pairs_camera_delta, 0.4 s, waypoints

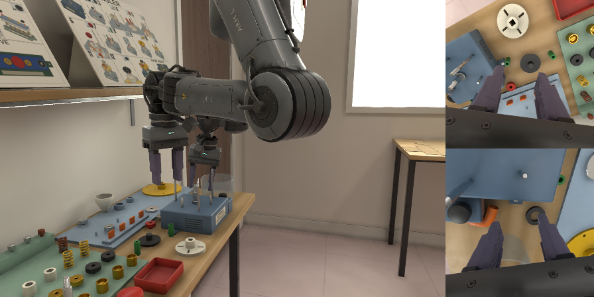R -69 113 1040, -14 96 23, -99 -14 -1, 49. L -131 67 781, 1 98 19, -80 12 -59, 44. Base. Camera 383, -1 -98 -19

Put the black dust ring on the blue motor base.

R: position x=-38 y=+37 z=+31 rotation rx=-1.9 ry=-11.0 rz=-11.3 | L: position x=+0 y=+0 z=+0
